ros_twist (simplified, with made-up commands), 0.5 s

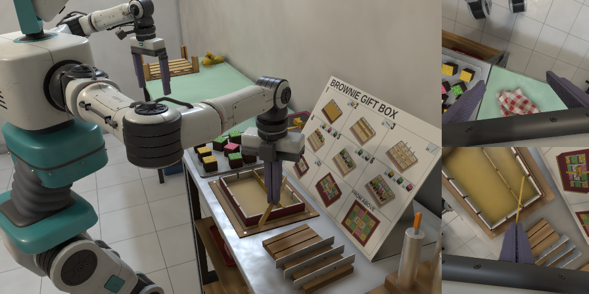R 293 -541 82, 0 0 -100, 31 -95 0, 1. L 435 67 196, 0 0 -100, 0 100 0, 128. Base. Camera -307 -999 620, 62 64 -47, 69 -72 -8

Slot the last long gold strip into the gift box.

right_twist: {linear: {x: 0.038, y: 0.095, z: -0.002}, angular: {x: 0.00, y: 0.00, z: 0.71}}
right_gripper: {position: 0.000}
left_twist: {linear: {x: 0.000, y: 0.000, z: 0.000}, angular: {x: 0.00, y: 0.00, z: 0.00}}
left_gripper: {position: 0.128}
cmd_vel: {linear: {x: 0.000, y: 0.000}, angular: {z: 0.000}}
